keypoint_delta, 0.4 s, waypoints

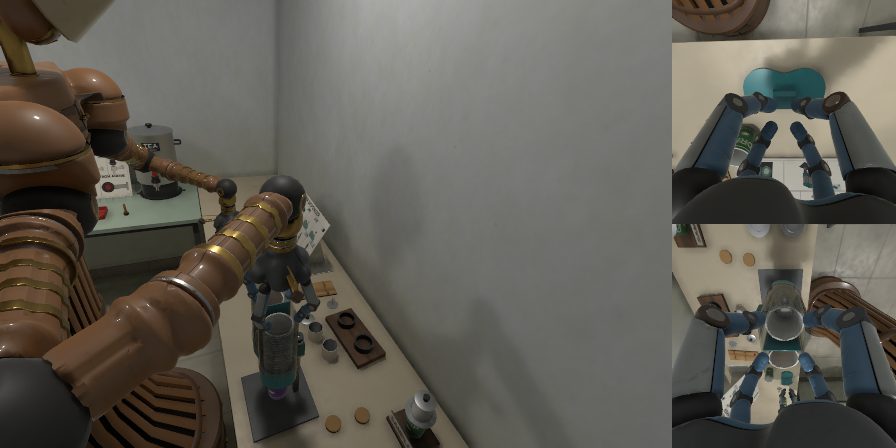R -78 524 514, -3 100 5, -93 -4 36, 78, tips 0 -49 179, 49 0 179, 0 48 179, -49 0 179. L -393 829 1167, 0 100 0, -92 0 38, 36, tips 0 28 179, 27 0 179, 0 -28 179, -28 0 179. Base. Camera 948, 5 50 87, 100 -10 0

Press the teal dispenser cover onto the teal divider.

R521447468505500496496501500t500500500i500500500m500500500r500500500 L498534501504501497495500500t500500500i500500500m500499500r500500500 B500500500
